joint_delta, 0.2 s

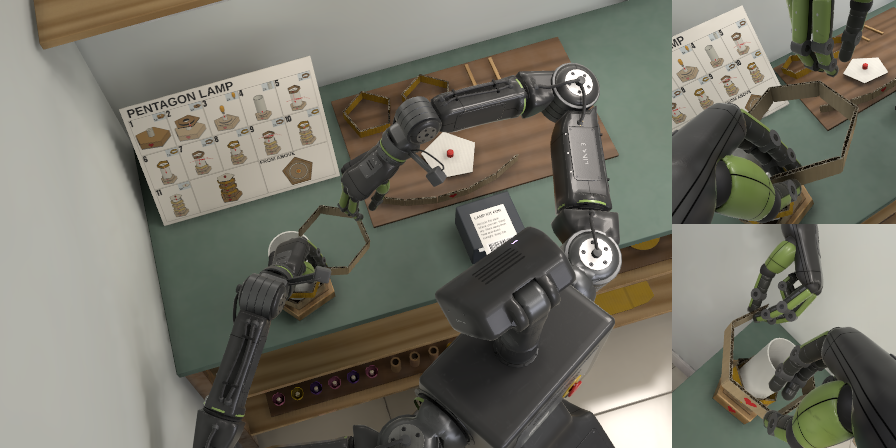R joints 102 49 -82 113 108 -59 -7, 421 -70 296, 4 10 -99, 31 94 11, 16, tips 15 31 125, 23 62 125, 6 63 126, -10 40 66, -22 39 59. L joints 80 51 -64 119 91 -64 35, 411 70 260, -20 -31 -93, -77 63 -5, 0, tips 15 -39 124, 23 -53 126, 5 -53 125, -10 -42 56, -22 -41 51. Torso joints 385. Base. Camera -182 429 1740, 38 -27 -88, -71 -70 -9

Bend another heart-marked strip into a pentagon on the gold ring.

R500500500500500500500504t530515495i503526501m500516504r500499508l500500501 L500500500500500500500501t502487495i499507498m500505498r500500500l501500500 B500500500
